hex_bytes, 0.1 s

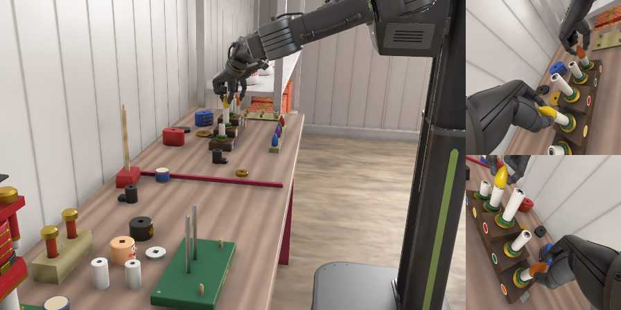R 19 396 1715, 0 100 -1, -97 0 -24, 7, tips 12 25 104, 13 52 106, 6 37 56, -8 33 50, -18 33 46. L -17 357 1521, 0 100 0, 70 0 -72, 6, tips 13 -27 104, 13 -54 105, 6 -37 57, -8 -34 52, -17 -33 47. Base. Camera 507, 0 34 94, 100 -1 0

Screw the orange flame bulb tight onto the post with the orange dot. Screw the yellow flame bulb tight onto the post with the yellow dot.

7FF80180780C8008BDFFF8008008008008008008008008008008008008008008008008008007FC7FF8BFFFF800800800800800800800800800800800800800800800800800800
